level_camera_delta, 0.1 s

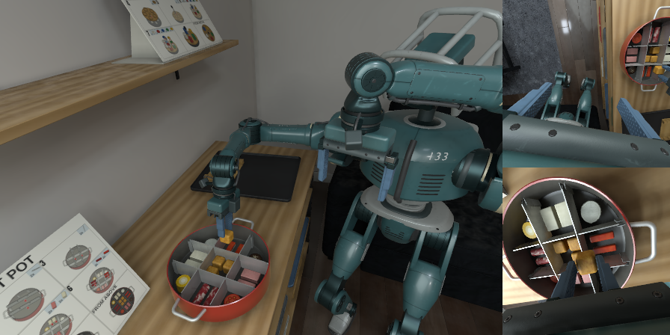R -114 594 624, -7 99 -14, 43 16 89, 33. L 179 322 452, 0 100 0, -78 0 63, 110. Base. Camera 725, -3 52 85, 100 6 0

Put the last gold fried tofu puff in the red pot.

R494501450498497501498 L500500500500500500500
